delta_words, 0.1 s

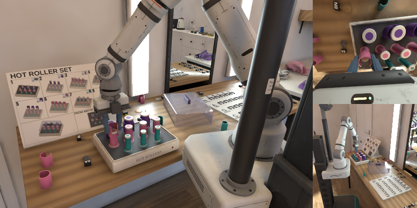R -143 415 692, 1 100 0, 85 0 53, 36. Base. Camera 533, 1 41 91, 100 -3 0

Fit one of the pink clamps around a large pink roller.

R left 1 down 27 tipaway 0 close 8
